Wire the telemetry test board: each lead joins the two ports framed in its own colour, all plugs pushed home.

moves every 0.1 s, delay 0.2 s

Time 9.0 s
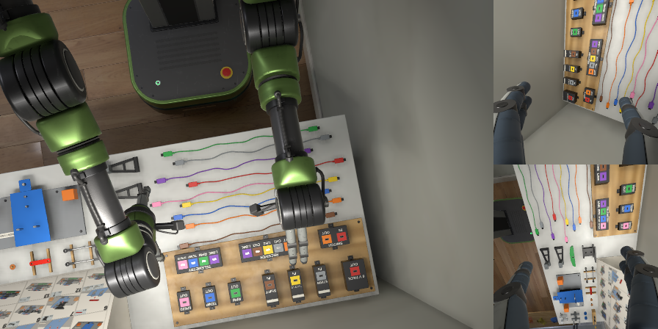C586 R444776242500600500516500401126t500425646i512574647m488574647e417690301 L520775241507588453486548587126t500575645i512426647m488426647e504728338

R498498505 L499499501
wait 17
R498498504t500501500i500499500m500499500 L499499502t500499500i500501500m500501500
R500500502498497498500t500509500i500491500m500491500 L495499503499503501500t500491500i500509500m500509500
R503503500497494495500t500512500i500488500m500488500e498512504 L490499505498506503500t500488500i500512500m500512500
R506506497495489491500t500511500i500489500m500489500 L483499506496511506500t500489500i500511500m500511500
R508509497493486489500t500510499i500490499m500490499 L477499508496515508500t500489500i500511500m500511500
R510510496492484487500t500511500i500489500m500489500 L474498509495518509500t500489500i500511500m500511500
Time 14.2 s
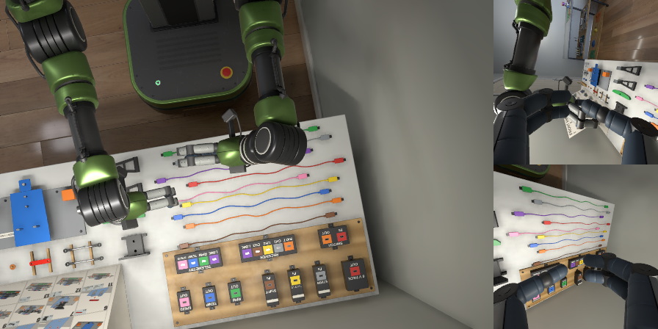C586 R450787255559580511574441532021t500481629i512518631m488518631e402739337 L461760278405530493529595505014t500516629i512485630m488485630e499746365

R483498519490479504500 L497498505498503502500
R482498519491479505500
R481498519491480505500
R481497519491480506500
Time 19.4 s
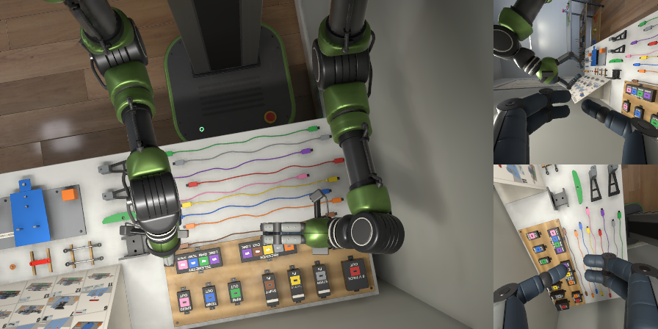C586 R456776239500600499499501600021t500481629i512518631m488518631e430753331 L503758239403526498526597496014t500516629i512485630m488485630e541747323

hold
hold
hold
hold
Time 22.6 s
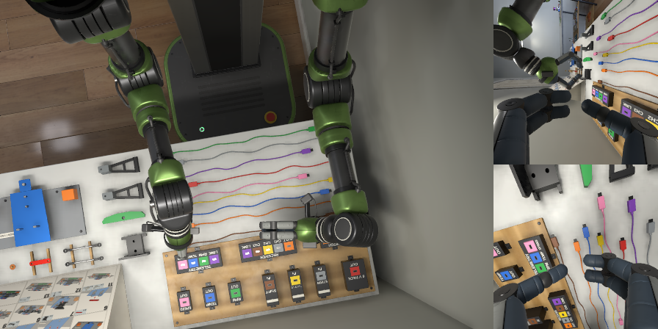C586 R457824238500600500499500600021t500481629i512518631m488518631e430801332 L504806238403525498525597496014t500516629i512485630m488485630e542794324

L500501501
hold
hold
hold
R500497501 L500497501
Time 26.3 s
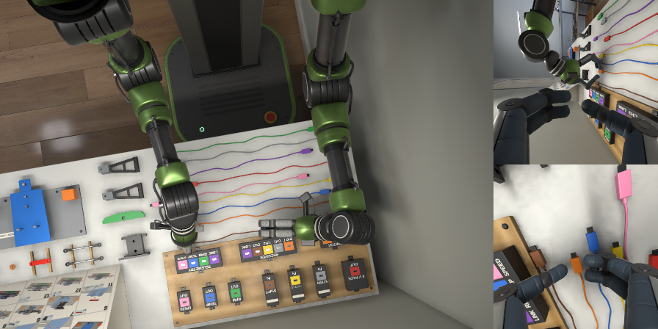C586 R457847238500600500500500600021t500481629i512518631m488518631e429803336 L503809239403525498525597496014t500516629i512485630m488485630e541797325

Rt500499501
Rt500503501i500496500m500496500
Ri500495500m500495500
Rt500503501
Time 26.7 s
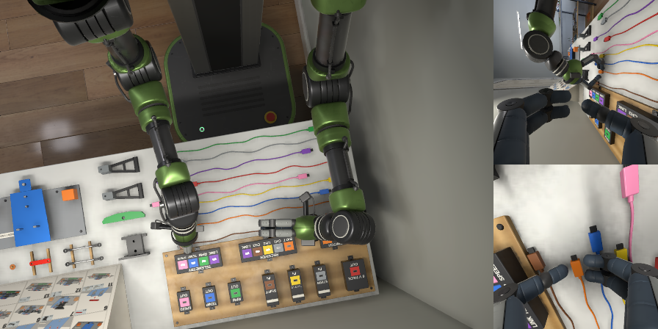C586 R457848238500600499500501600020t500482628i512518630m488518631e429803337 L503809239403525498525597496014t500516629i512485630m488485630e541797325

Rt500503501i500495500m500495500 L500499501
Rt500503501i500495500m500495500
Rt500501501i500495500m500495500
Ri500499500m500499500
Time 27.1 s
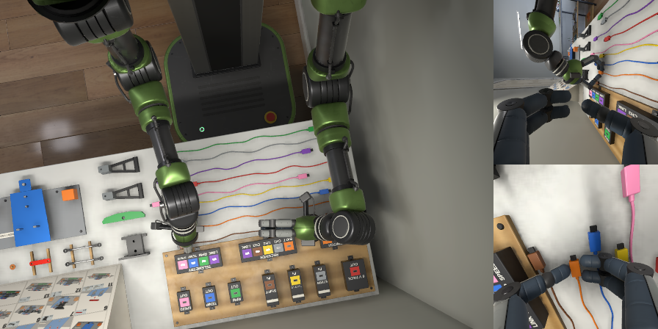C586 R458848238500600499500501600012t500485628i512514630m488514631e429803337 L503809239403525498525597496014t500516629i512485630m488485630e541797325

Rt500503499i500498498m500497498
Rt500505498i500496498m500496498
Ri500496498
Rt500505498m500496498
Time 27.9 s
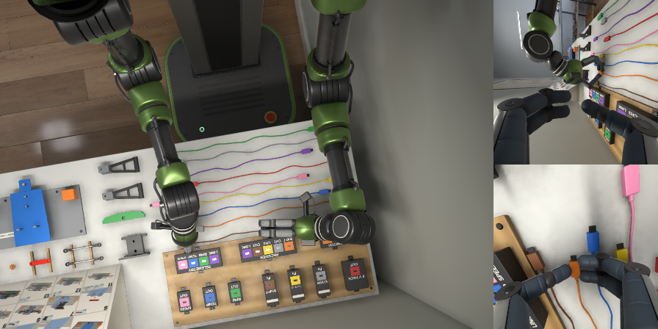C586 R458848238500600500500500600008t500486628i512511630m488512630e429803337 L503809239403525498525597496014t500516629i512485630m488485630e541797325

R499497502
R500489502
R500481501499501499500
R502472501496503496500
R504468502493506493500
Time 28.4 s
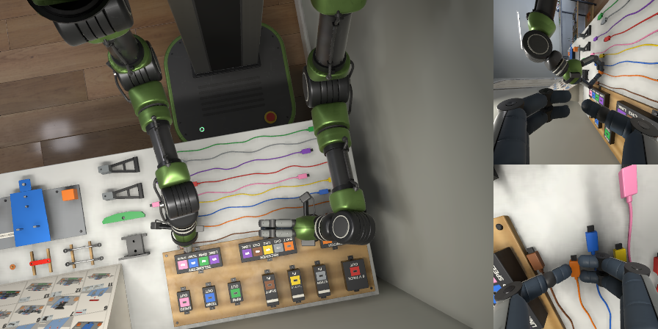C586 R457847238500600500500500600008t500486628i512511630m488512630e429803337 L503809239403525498525597496014t500516629i512485630m488485630e541797325

R507468503491509490500
R508469503489511488500t500503499i500497499m500497499
R509470503487512487500t500502500
R508475503489511489500t500501503i500497502m500497502
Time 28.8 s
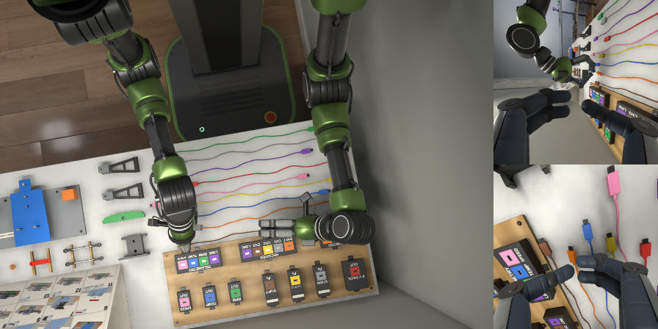C586 R458839238505600495504505600002t500490627i512509629m488509629e428803339 L503809239403525498525597496014t500516629i512485630m488485630e541797325

R505484502493507493500t500501503i500497502
Rt500502503m500497502
Rt500499501i500500501m500500501
Rt500502499i500498499m500498499
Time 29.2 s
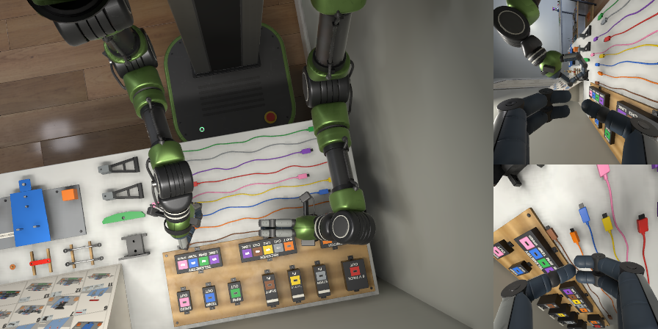C586 R462829239518596480520517597000t500492628i512506630m488506630e426803344 L503809239403525498525597496014t500516629i512485630m488485630e541797325

Rt500504497i500496498m500496498
Rt500506496i500495497m500495497
Rt500505497m500496498
Rt500501500i500499500m500499500
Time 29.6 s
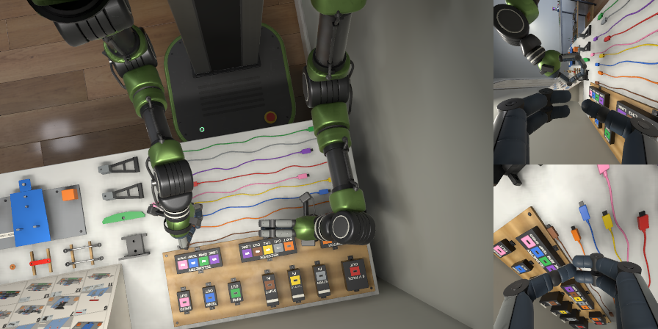C586 R462829238518596479520517596000t500493629i512504630m488504630e426803345 L503809239403525498525597496014t500516629i512485630m488485630e541797325

Rt500500501
hold
hold
hold
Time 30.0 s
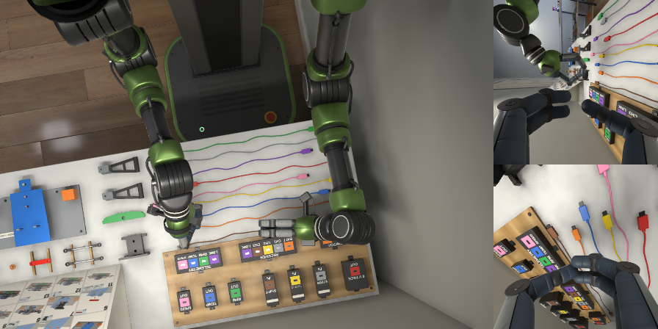C586 R462828238518596479520517596000t500494628i512503630m488503630e426803345 L503809239403525498525597496014t500516629i512485630m488485630e541797325

hold
R499501501501499501500 L500499501
R498504500503497503500t500499500i500502500m500502500 L500498501
R496509500506493506500t500493500i500508500m500508500
R494514499508489509500t500488500i500514500m500514500
R493519499510486511500t500488500i500513500m500513500
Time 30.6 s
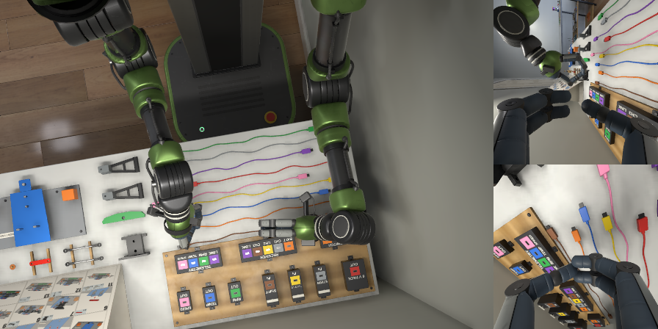C586 R461829238517597481518516597000t500493629i512504631m488504630e426803344 L503809239403525498525597496014t500516629i512485630m488485630e541797325

R493519498511486512500
R494517499510488511500
R495513499508490509500i500502500
Rm500501500
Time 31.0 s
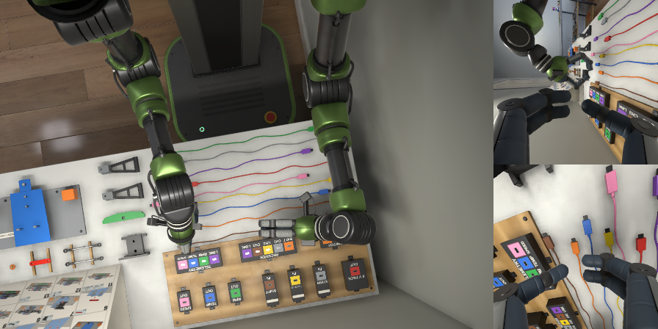C586 R459836238506600494502505600019t500481629i512517630m488517630e428803339 L503809239403525498525597496014t500516629i512485630m488485630e541797325

hold
hold
hold
R499509500500498500500
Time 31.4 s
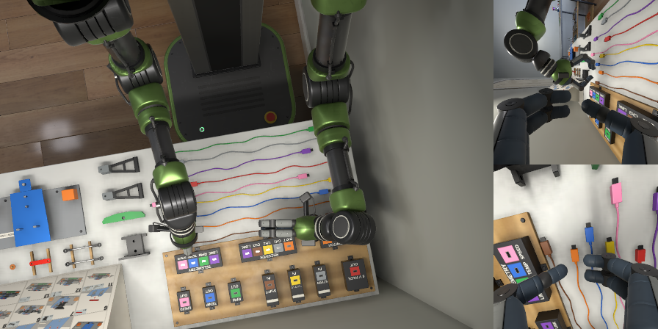C586 R458838238500600500495500600021t500481629i512518630m488518630e429803335 L503809239403525498525597496014t500516629i512485630m488485630e541797325

R498517500500497500500
R497523500500497500500
R497522501
R498518501
R499514501500499500500
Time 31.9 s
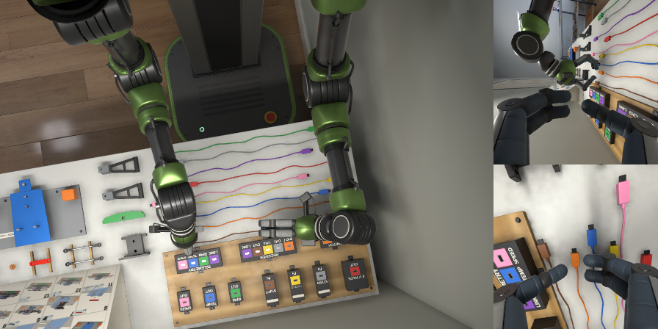C586 R457843238500600500492500600021t500481629i512518630m488518630e429803336 L503809239403525498525597496014t500516629i512485630m488485630e541797325

hold
hold
R500502501t500499501
Rt500502501i500497500m500496500
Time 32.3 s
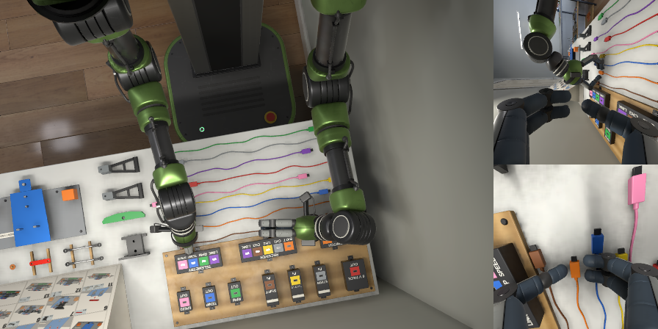C586 R457848238500600500491500600020t500481628i512518630m488518630e429803336 L503809239403525498525597496014t500516629i512485630m488485630e541797325

Rt500503501i500496500m500495500
Ri500496500
Rt500503501i500496500m500495500
Rt500503501i500496500m500495500
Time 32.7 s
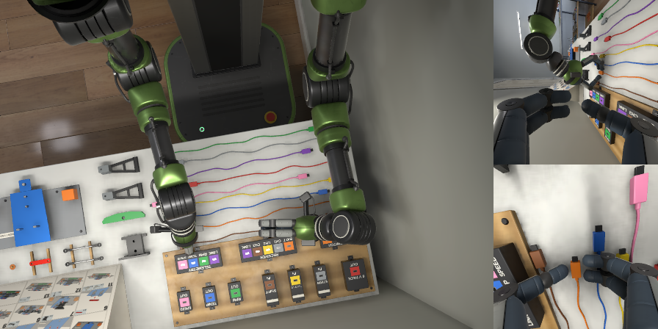C586 R457848237500600500491500600017t500483628i512516630m488516631e429803336 L503809239403525498525597496014t500516629i512485630m488485630e541797325

Rt500503501i500496500m500495500
Rt500498501i500498500m500501500
Rt500501500m500498499
Rt500504499i500497499m500496498
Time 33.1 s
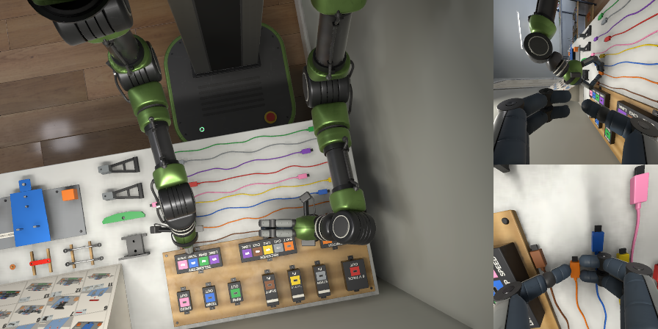C586 R457848237500600500491500600010t500485629i512513631m488512631e429803336 L503809239403525498525597496014t500516629i512485630m488485630e541797325

Rt500506498i500496498m500495498
Rt500505498
hold
hold
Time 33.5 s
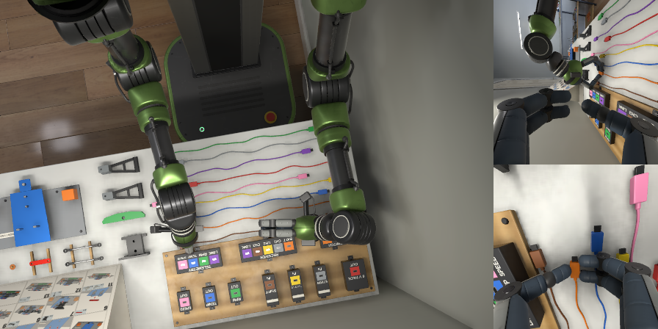C586 R457848237500600500491500600008t500486628i512512631m488511631e429803336 L503809239403525498525597496014t500516629i512485630m488485630e541797325

R500500502
R500497502
R500489501
R500480501499501499500
R502472501496504496500t500503499i500498499m500497499
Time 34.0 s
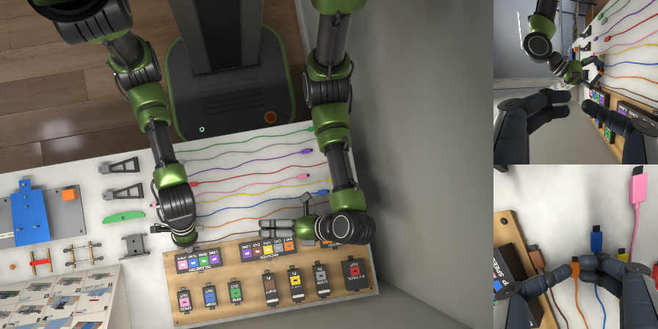C586 R457848238500600501491499600008t500486628i512512630m488511631e429803336 L503809239403525498525597496014t500516629i512485630m488485630e541797325

R504468502494507493500
R507468503491511490500
R508469504489513488500
R509471504488514487500
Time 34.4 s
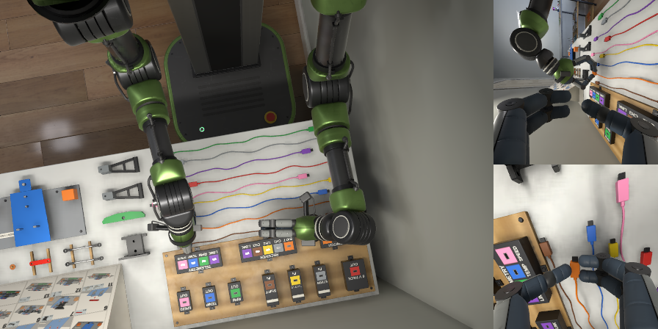C586 R458839238505600496496504600009t500486629i512512630m488511631e428803337 L503809239403525498525597496014t500516629i512485630m488485630e541797325

R510471504487514486500
R512474504487514486500
R516477504487514486500
R520482504487514486500
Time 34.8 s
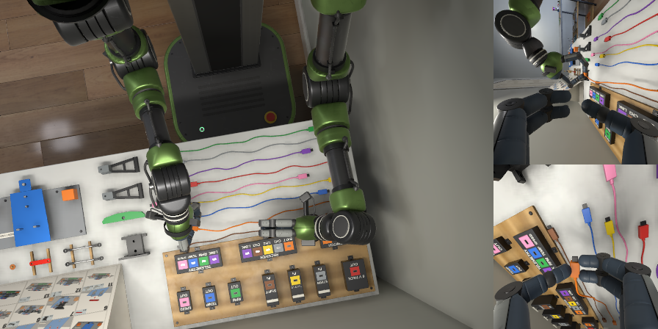C586 R462829238518596480514517597009t500486629i512512630m488511631e426803344 L503809239403525498525597496014t500516629i512485630m488485630e541797325

R524485505488514486500
R526488506488514486500 L497500501
R527488506488514486500 L492502501
R527489506487514486500 L478506501
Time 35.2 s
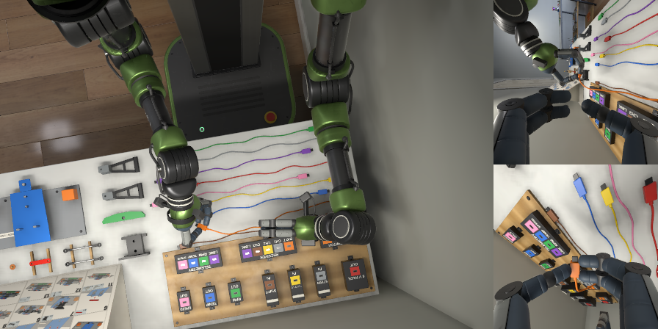C586 R469823239528588463533527590009t500486629i512512630m488511631e423802350 L503809239403525498525597496014t500516629i512485630m488485630e541797325

R526489505488513486500 L466509502
R521491504490510489500 L464509502
R514493503493507492500 L471507502
R507496502 L484504501
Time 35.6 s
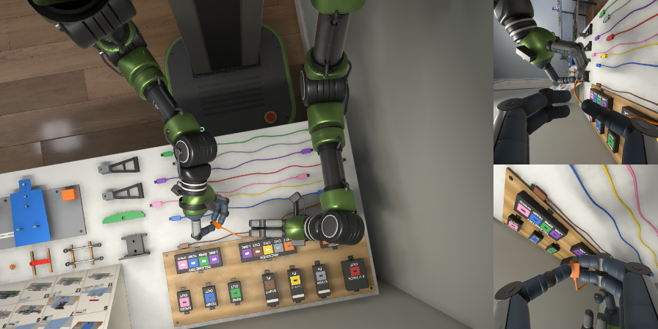C586 R477819240534578448550532580009t500486629i512512630m488511631e418801352 L498811239403525498525597496014t500516629i512485630m488485630e540797325

hold
R501499501
hold
hold
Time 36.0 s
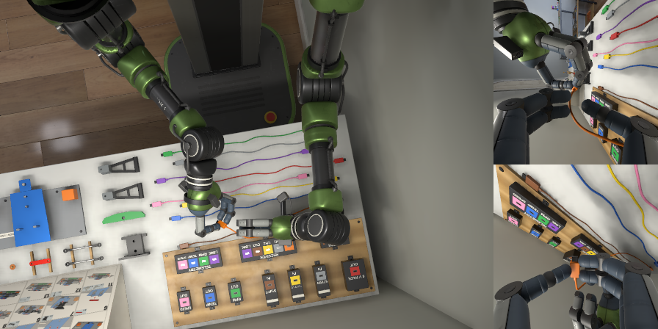C586 R480817241535573441557533575009t500486629i512512630m488511631e417801352 L490813239403525498525597496014t500516629i512485630m488485630e537797326

L491501501502502499500
L483503501504503498500
L476504500505503496500
L474505500505503496500
L477505501504502497500
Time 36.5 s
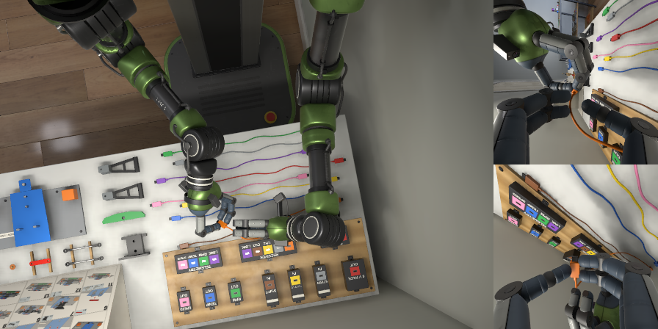C586 R480817241535573441557533575009t500486629i512512630m488511631e417801352 L487813239404527501526596498014t500516629i512485630m488485630e537797325

L482504502
L490503502
hold
hold
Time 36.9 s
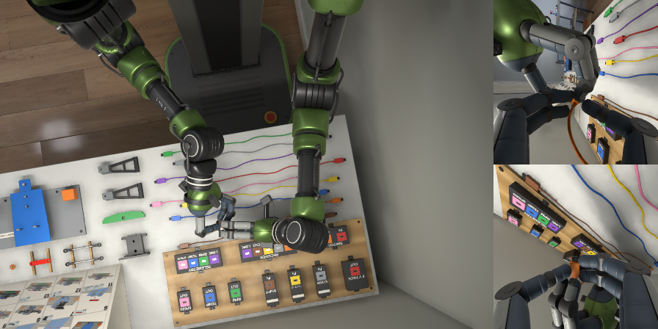C586 R480817241536573441557533575009t500486629i512512630m488511631e417801352 L479815239405529504530596502014t500516629i512485630m488485630e534796322

Lt500496500i500504500m500504500
Lt500495500m500505500
Lt500495500i500505500
Lt500495500i500505500m500505500
Lt500501500i500505500m500505500
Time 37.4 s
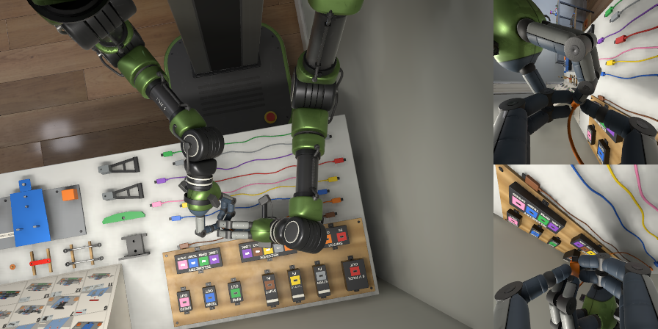C586 R480817241536573441557533575009t500486629i512512630m488511631e417801352 L479816239405529504530596502009t500514629i512487630m488488630e534796322

Lt500501500i500505500m500505500
Lt500499499i500500499m500499500
Lt500487492i500506496m500506496
Lt500480485i500512492m500511492
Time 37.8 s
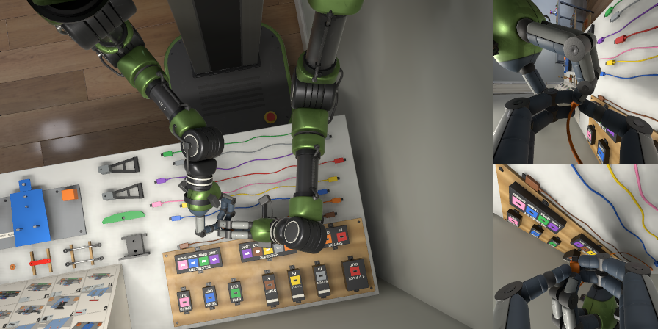C586 R480817241536573441557533575009t500486629i512512630m488511631e417801352 L479816239405529504530596502003t500512630i512491631m488493630e534796322

Lt500481485i500514491m500513491
Lt500487491i500514492m500507496
Rt500505497i500497499m500497498 Li500515491
Rm500496498 Lt500486491i500516490m500505497
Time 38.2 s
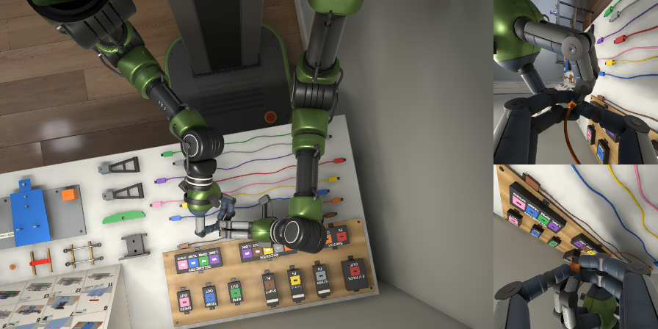C586 R480817241536573441557533575009t500486629i512512630m488511631e417801352 L479816239405529504530596502000t500507627i512490630m488500626e534796322

hold
Rt500504498m500497498 Lt500482487i500519487m500508494
Rt500501500i500499500m500499500 Lt500481485i500521486m500510493
R500501501499499501500t500499500i500501500m500501500 Lt500480483i500522484m500511492
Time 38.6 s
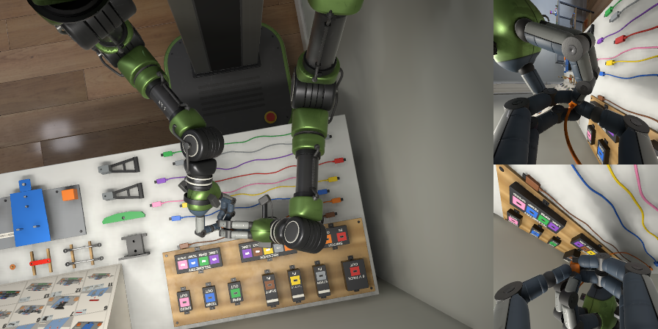C586 R480817241536573441557533575008t500486628i512512630m488511631e417801352 L479816239405529504530596502000t500507627i512490630m488500626e534796322

R499502501499493503500t500498500i500503500m500503500 Lt500479482i500523483
R497503500498487506500t500497500i500504500m500504500 Li500524482m500511491
R496504500498481507500i500504500
R495503500497479508500t500498500 Lt500479483m500510492
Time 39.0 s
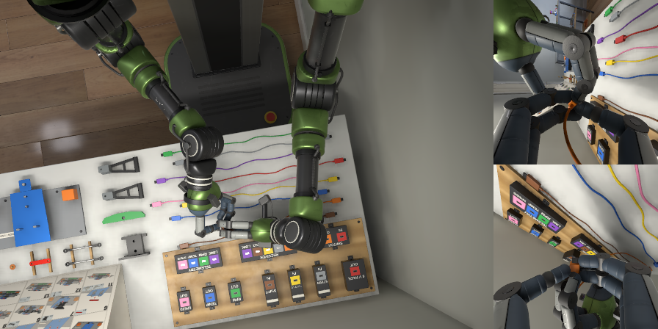C586 R480817241536573442555534576011t500484629i512513630m488512631e417801352 L479816239405529504529596502000t500507627i512490631m488502626e534796322

R495503500497478508500t500499500m500503500 Li500526480
R495502500496479508500t500500501
R496500500496484506500 Lt500481485
R497499500497490504500
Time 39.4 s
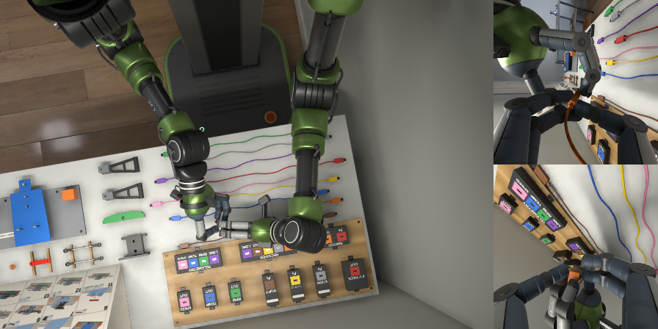C586 R479819241542575449533540586017t500482629i512516630m488515631e417801357 L479816239405529504530596502000t500505626i512489632m488503625e534796322

R499499501498495502500 L500499501
Lt500481486i500527479
R500500501500499501500
Rt500505500i500496500m500496500
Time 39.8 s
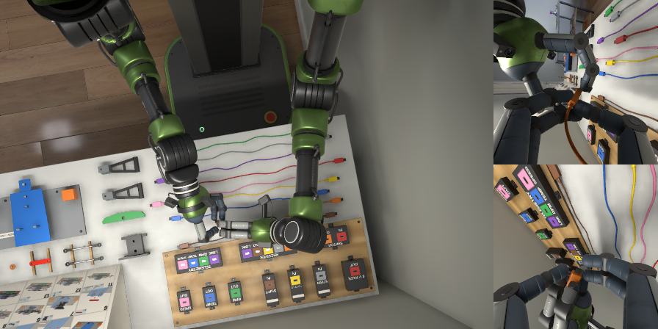C586 R478819240545576453517544588017t500482630i512516630m488517631e418800358 L479816239405529504530596502000t500505626i512489632m488503625e534796322

Ri500495500m500495500 Lt500481486i500527477m500510492
Rt500506499m500495500
Rt500502499i500498500m500498500
Rt500506496i500496498m500496498
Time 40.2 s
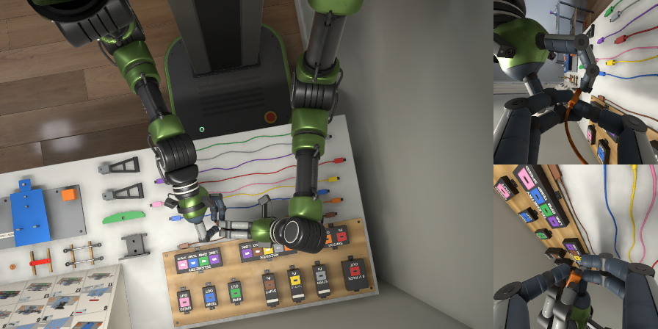C586 R478819240545576453516544588012t500485630i512514630m488514631e418800358 L479816239405529504530596502000t500505626i512489632m488503625e534796322

Rt500512491i500492495m500491494
Rt500517488i500488493m500487492 Lt500481487i500528476
Rt500514490i500491495m500488493
Rt500512493i500495498m500487494
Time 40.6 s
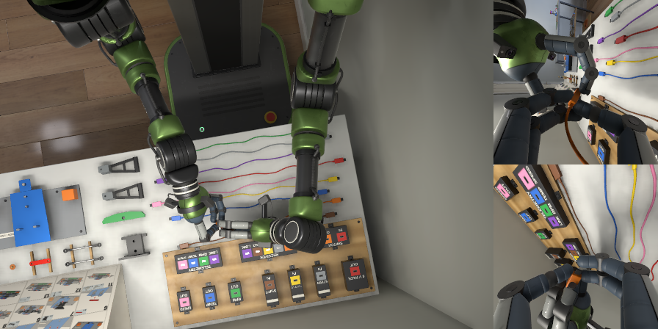C586 R478819240545576453516544588006t500488629i512511630m488512630e418800358 L479816239405529504530596502000t500505627i512489632m488503625e534796322

Rt500509495i500499501m500488495
Rt500508496i500501501m500489495 Li500528475
Rt500506497i500502501m500490495
Rt500504498i500503502m500492496
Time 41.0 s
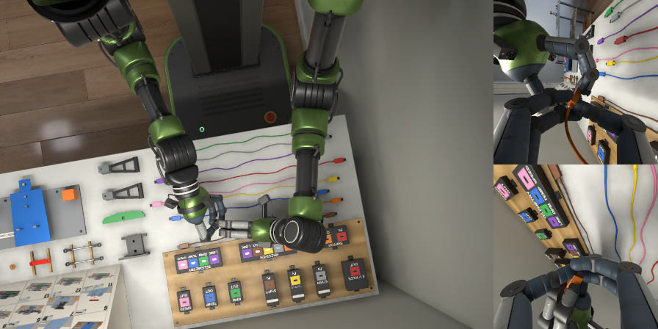C586 R478820240545576454516544588000t500492627i512502625m488513630e418800358 L479816239405529504529596502000t500505627i512489632m488503626e534796322

Rt500503498i500504502m500493496
Rt500502499i500504502m500494497 Lt500490494i500517489m500506496
Rt500502499 Lt500500501i500501500m500501500
Rt500503499m500493497 Lt500502500i500499500m500499500
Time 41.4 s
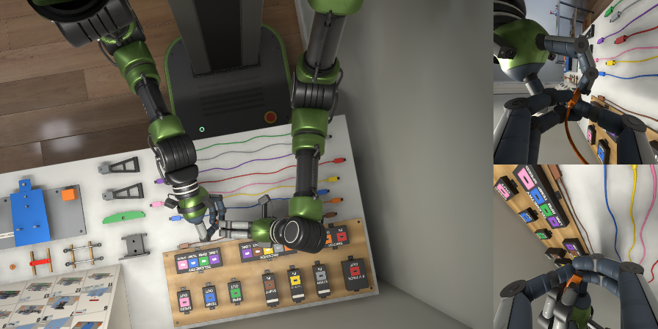C586 R478819240545576453516544588002t500490628i512505627m488513630e418800358 L479816239405529504530596502000t500505627i512489632m488503626e534796322

Rt500505498i500499500m500492496 Lt500503500i500497500m500498500
Rt500505497 Lt500504499i500496500m500497499
Rt500506497 Lt500506500i500493499m500489500
Rt500504498 Lt500506501i500495499m500488502
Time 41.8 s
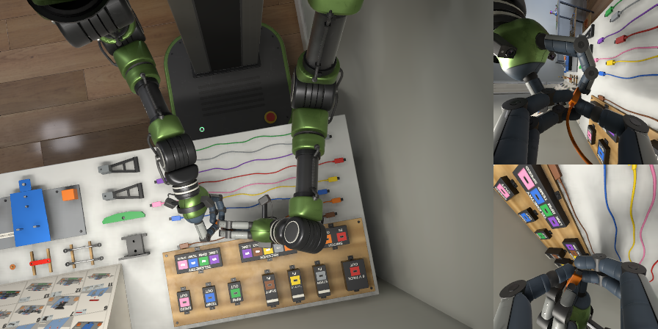C586 R478819240545576453516544588003t500490629i512507628m488512631e418800358 L479816239405529504530596502000t500508628i512487632m488500627e534796322

Rt500501500i500502501m500495497 Lt500505502i500500499m500489504
Rt500500501i500503502m500495498 Lm500493503
Lt500502501i500503499m500496502
hold
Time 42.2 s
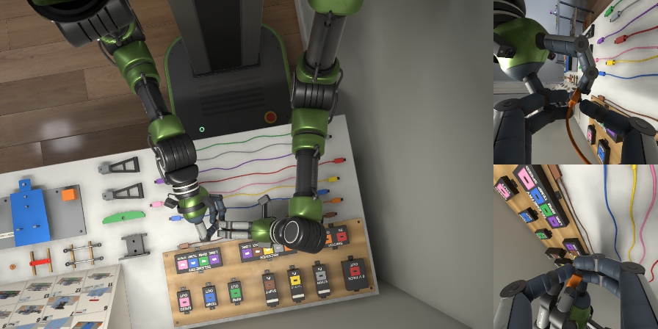C586 R478819240545576453516544588003t500490629i512506628m488512631e418800358 L479816239405529504530596502011t500514629i512483631m488489629e534796322

Rt500502499
Rm500496498
Ri500501500 Lm500499500
hold
hold
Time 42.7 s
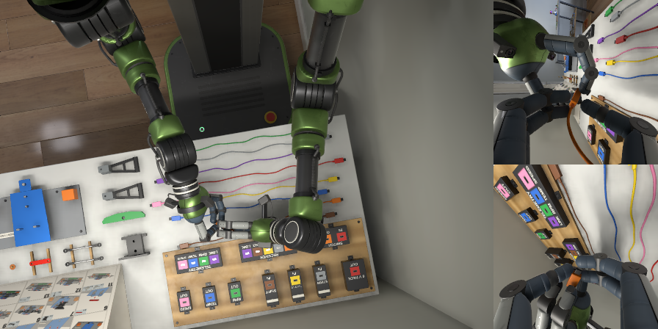C586 R478819240545576453516544588005t500489630i512509630m488512631e418800358 L479816239405529504530596502012t500515629i512485631m488486630e534796322

L501499502502496501500
L501499502505491502500
L502499503507486504500
L502499503509483504500
L502499503508485504500
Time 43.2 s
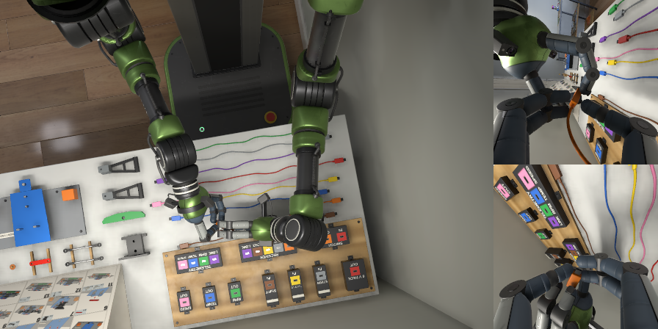C586 R478819240545576453516544588005t500489630i512509630m488512631e418800358 L479815239404528499528596506013t500515629i512485631m488486630e534796323

L502500503507488503500
L501499502504493502500
L501500501502496501500
hold
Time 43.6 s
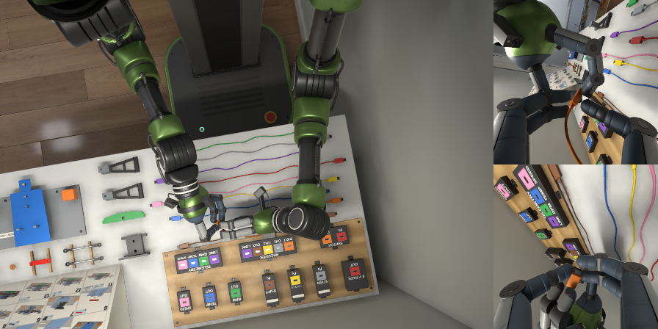C586 R478819240545576453516544588005t500489630i512509630m488512631e418800358 L480815239404525485522596519013t500515629i512485631m488486630e535798329

Lt500496500i500504500m500504500
Lt500495500i500505500m500505500
Lt500495500i500505500
Lt500495500i500505500m500505500
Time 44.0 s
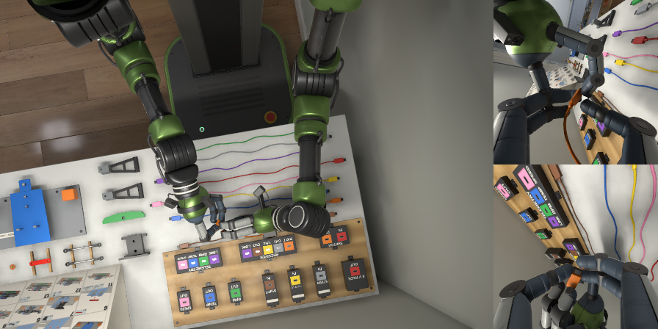C586 R478819240545576453516544588005t500489630i512509630m488512631e418800358 L480815239404524483521596521010t500514629i512487631m488487630e535799330

Lt500495500i500505500m500505500
Lt500499500i500500499m500505500
Lt500496497i500504497m500503498
Lt500486489i500512492m500509494
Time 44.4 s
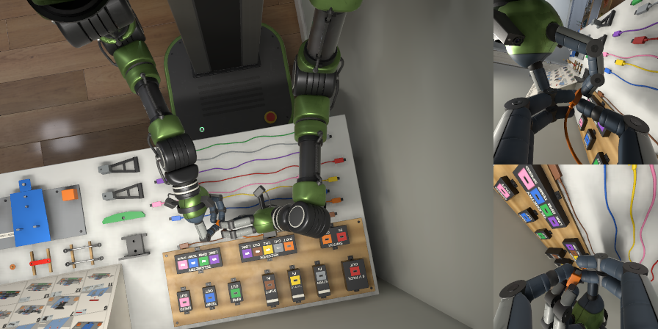C586 R478819240545576453516544588005t500489630i512509630m488512631e418800358 L480815239404524484521596521000t500509630i512490632m488493631e535799330

Lt500478480i500519487m500515488
Lt500483486i500517490m500511493
Lt500485488i500519488
Lt500486491i500520487
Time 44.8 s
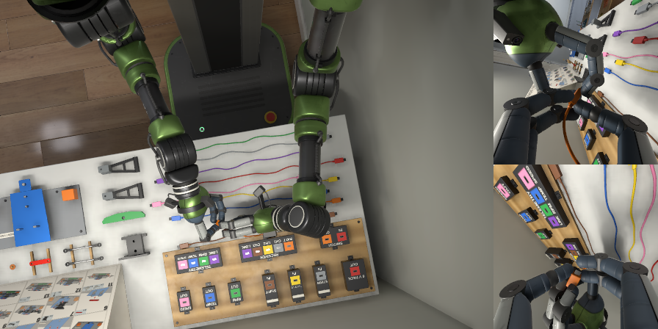C586 R478819240545576453516544588005t500489630i512509630m488512630e418800358 L480815239404524484521596521000t500505626i512489631m488500626e535799330

Rt500503499i500499500 Li500521486m500507496
Lt500486490
Lt500485489i500522484m500508495
Li500523484
